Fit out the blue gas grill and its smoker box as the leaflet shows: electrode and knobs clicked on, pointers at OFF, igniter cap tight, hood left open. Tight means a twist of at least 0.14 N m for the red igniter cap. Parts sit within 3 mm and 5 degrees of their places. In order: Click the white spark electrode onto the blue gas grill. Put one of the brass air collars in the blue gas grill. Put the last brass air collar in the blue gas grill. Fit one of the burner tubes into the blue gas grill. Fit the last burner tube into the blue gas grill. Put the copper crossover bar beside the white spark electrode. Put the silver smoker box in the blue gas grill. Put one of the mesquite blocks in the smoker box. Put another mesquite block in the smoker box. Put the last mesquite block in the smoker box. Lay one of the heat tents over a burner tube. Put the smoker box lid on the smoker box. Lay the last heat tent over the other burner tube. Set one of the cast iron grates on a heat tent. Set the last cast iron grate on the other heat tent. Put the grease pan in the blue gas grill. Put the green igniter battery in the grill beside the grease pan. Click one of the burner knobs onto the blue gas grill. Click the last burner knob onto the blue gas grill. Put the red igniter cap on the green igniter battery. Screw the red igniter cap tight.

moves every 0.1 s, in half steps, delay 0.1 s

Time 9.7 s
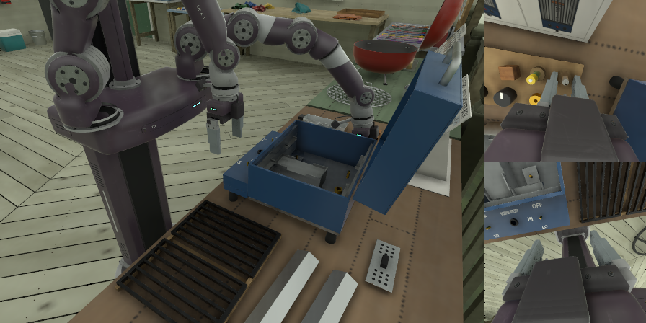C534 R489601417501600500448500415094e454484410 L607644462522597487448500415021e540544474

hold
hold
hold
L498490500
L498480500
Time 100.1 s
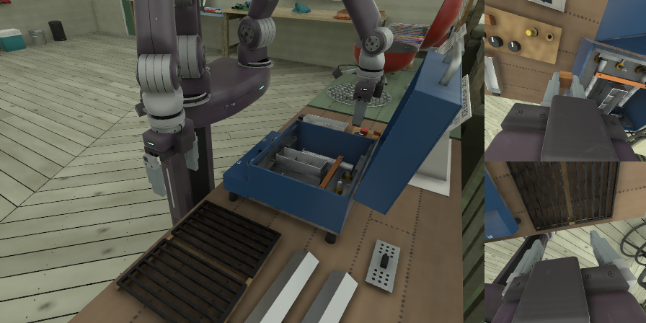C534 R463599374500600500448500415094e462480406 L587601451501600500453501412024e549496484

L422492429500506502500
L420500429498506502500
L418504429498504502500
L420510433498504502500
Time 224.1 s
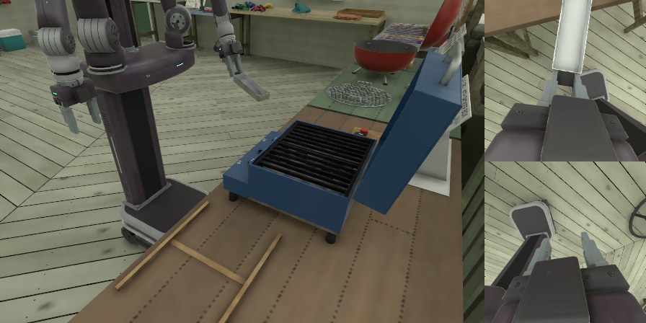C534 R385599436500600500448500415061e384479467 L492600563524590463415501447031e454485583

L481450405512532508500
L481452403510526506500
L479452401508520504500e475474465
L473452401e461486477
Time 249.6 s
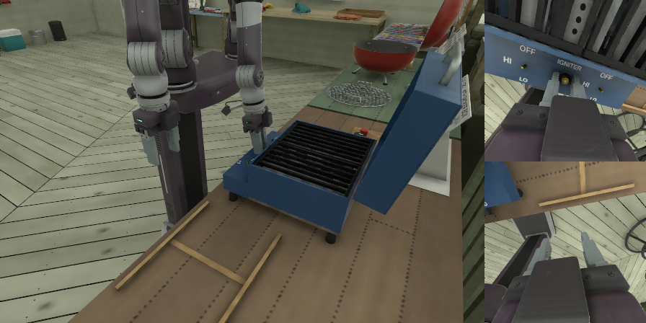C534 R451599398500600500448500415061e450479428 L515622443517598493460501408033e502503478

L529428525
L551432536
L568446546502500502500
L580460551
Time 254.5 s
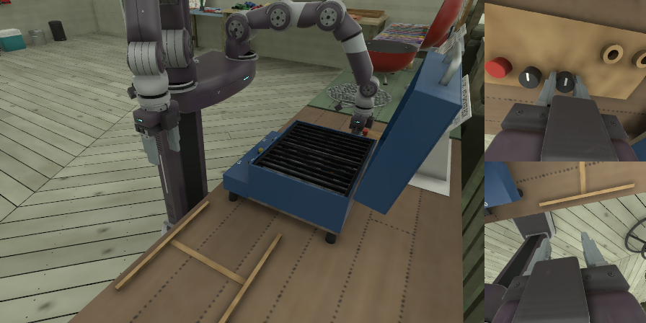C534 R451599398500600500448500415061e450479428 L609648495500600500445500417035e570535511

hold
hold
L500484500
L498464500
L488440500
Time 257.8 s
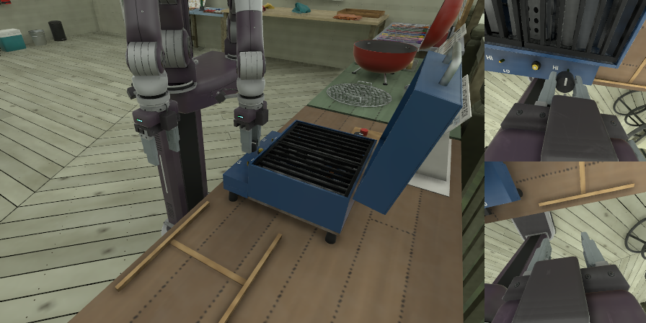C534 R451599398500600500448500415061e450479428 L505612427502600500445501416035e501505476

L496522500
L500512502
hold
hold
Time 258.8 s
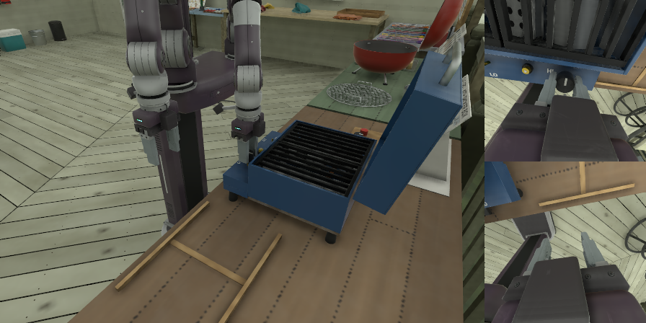C534 R451599398500600500448500415061e450479428 L504619426501600500445501416035e501510473

hold
hold
L500498502
hold
hold
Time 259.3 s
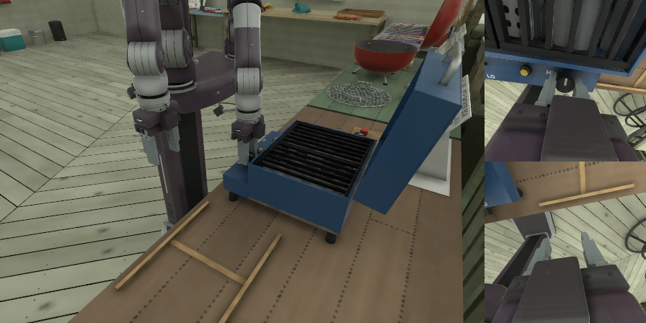C534 R451599398500600500448500415061e450479428 L504620426501600499445500416035e501511472

L502500502
L502502502502500500500
L500506502
L500510502
L500508504
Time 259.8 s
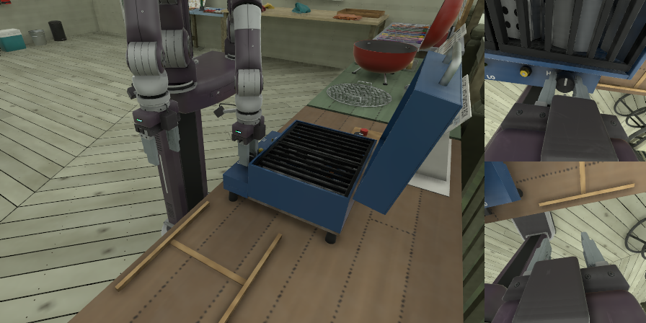C534 R451599398500600500448500415061e450479428 L504621426501600501445501416035e501512472

hold
hold
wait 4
L502498504
hold
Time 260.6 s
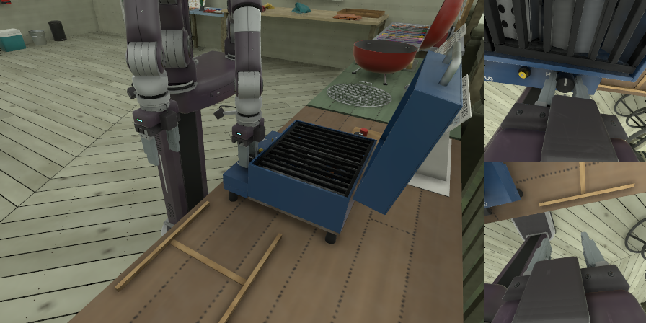C534 R451599398500600500448500415061e450479428 L504623426501600500445501416035e501512471

hold
L502504504
L502512504
L502516504
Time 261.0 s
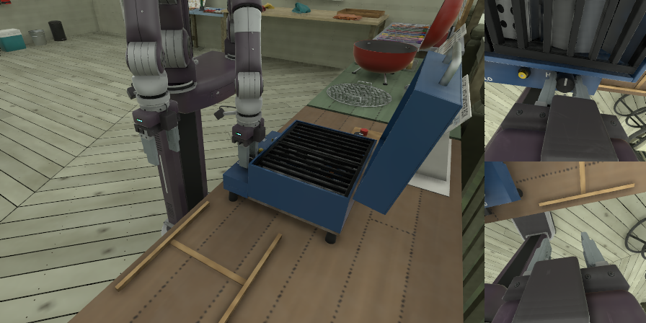C534 R451599398500600500448500415061e450479428 L504623426501600500445500416035e501513471

L502516504
L502518504
L502522504
L502522504
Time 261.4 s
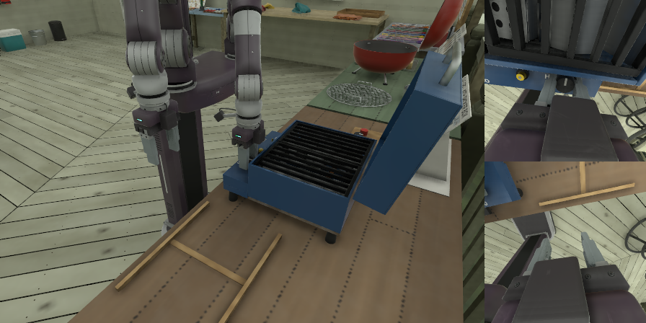C534 R451599398500600500448500415061e450479428 L504625426501600500445500416035e501514471

L502520504
L502512504
L502504504
L502498504
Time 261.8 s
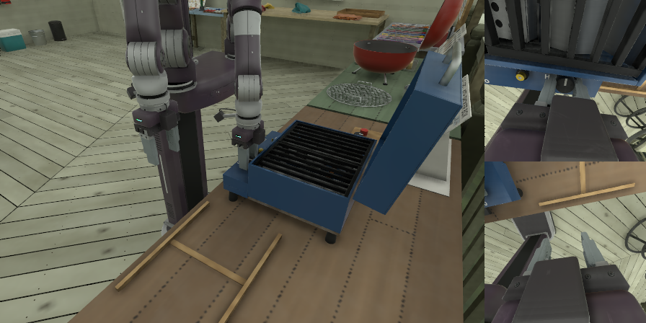C534 R451599398500600500448500415061e450479428 L504625426501600500445500416035e501514471

L502492504
hold
hold
hold
L502492504500500500513
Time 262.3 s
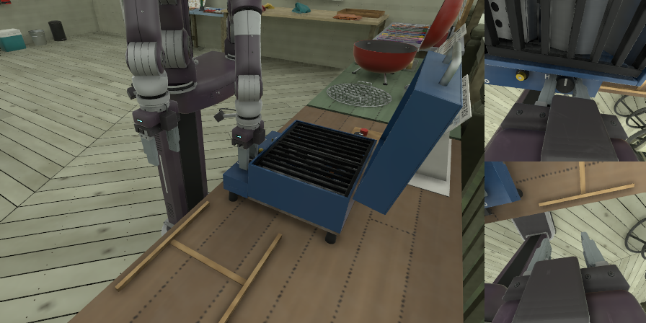C534 R451599398500600500448500415061e450479429 L504625426501600500445500416035e501514471

hold
hold
L500498502
hold
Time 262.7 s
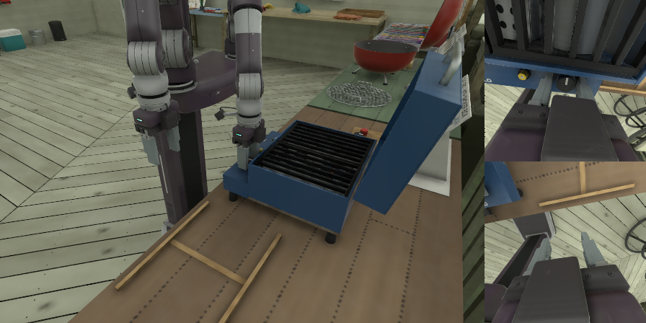C534 R451599398500600500448500415061e450479428 L505624427501600500445500416048e501513471

hold
hold
L500490502500500500504
L500478502
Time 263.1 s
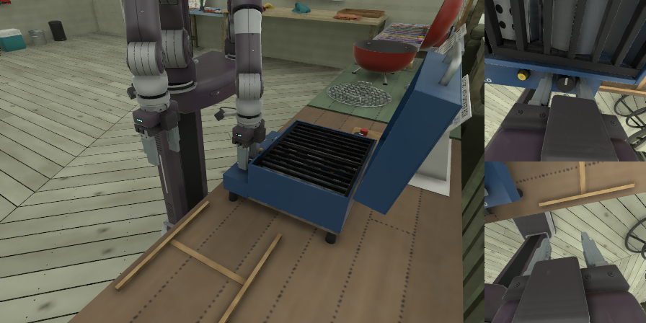C534 R451599398500600500448500415061e450479428 L505624426501600500445500416048e501513471

L500468502
L502458506
L515436517500498500500
L533422531500496500500
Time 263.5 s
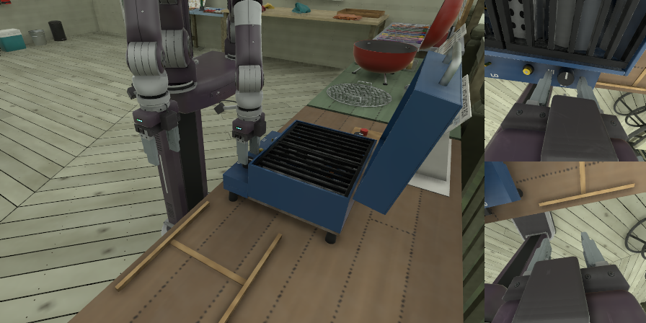C534 R451599398500600500448500415061e450479428 L505617427501600500445500416052e501509474

L556436548500488498500
L576462559500480498500
L586478563500476498500
L588486565500476498500
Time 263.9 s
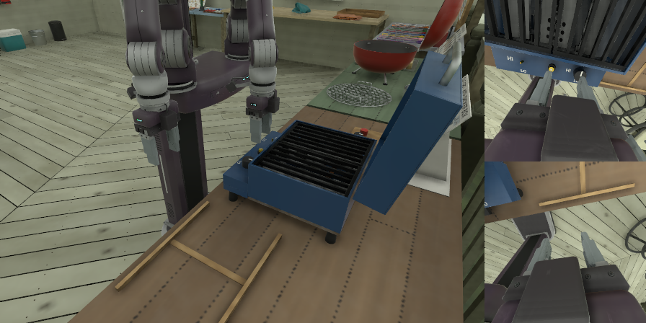C534 R451599398500600500448500415061e450479428 L516605436502600499453500412052e507497483

L588490567500474496500
L588492567500474496500
L590494567500472496500
L590498565500472494500
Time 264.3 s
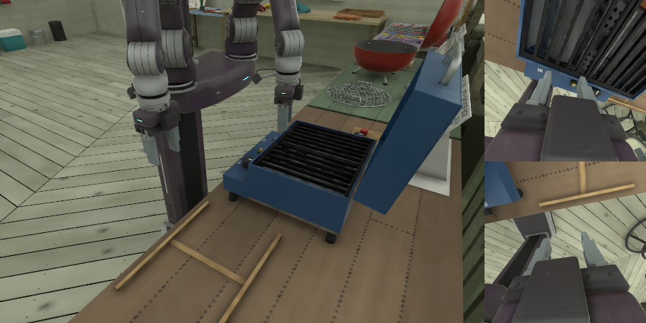C534 R451599398500600500448500415061e450479428 L534603450503600499470500405052e517491491

L592502565500472494500
L590504563500472494500
L592506563500472494500
L592508565500472494500
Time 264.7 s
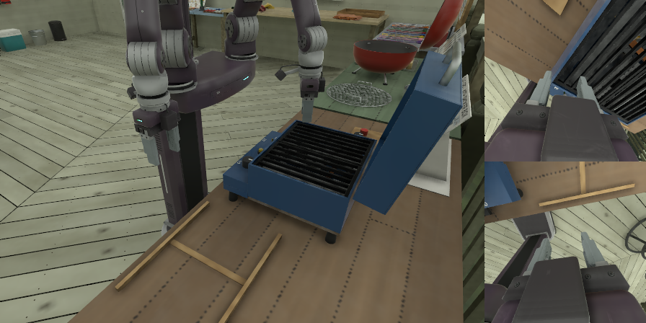C534 R451599398500600500448500415061e450479428 L553603463506600499490500401052e527490498

L592512565502472494500
L590516565502472492500
L590518565502474492500
L588520563500474492500
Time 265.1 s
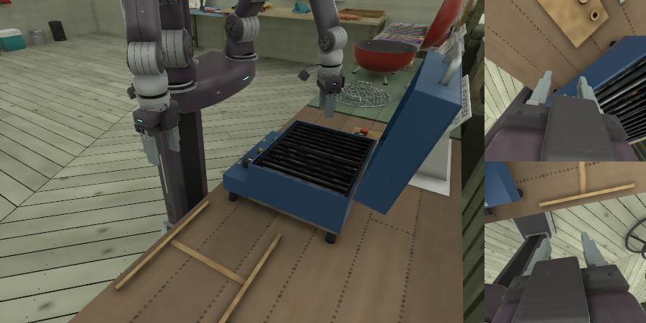C534 R451599398500600500448500415061e450479428 L573605477509600501510500401052e537492504

L588522565500474494500
L588524565502474494500
L588526565502474494500
L586528563502476494500
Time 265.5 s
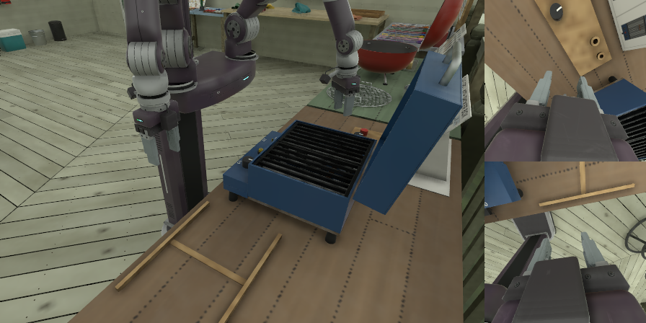C534 R451599398500600500448500415061e450479428 L591610490512599504529500404052e548498510

L584536561502478494500
L578546557502480494500
L566562546502488494500
L551572534500494496500
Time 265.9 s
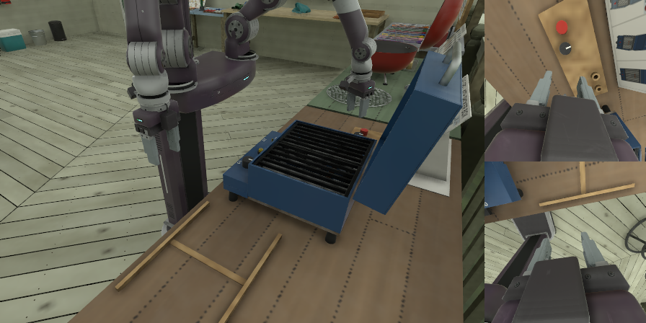C534 R451599398500600500448500415061e450479428 L609618503514599507544500410052e560508516

L533566521
L520552513
L508536506
L502524504
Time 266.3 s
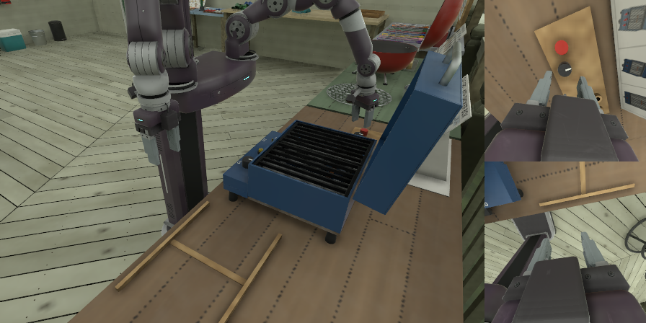C534 R451599398500600500448500415061e450479428 L617632508514599508546500411052e567521518

L498512502
hold
hold
hold
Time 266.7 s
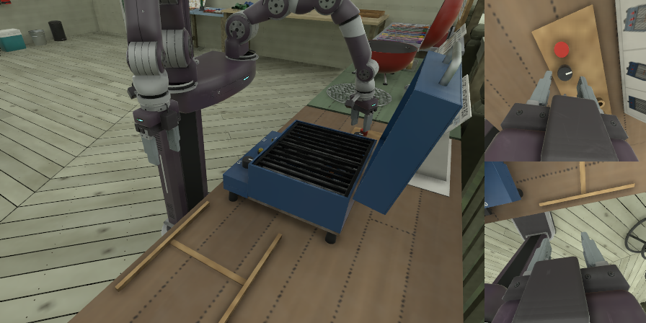C534 R451599398500600500448500415061e450479428 L617635508515599508546500411052e568524517

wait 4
L498498500
hold
hold
hold
L500514502
L502530502
L502538502
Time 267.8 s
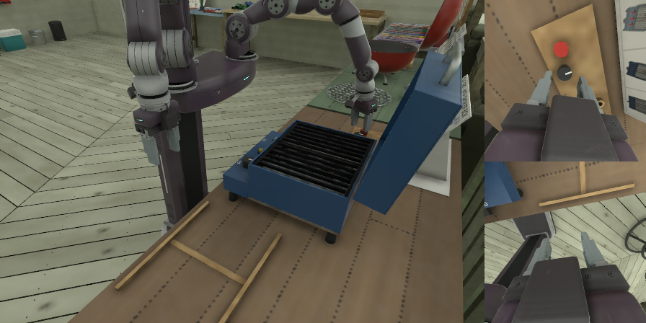C534 R451599398500600500448500415061e450479428 L617637508515599508546500411052e568525517

L500540502
L498534502
L498524500
L498512500
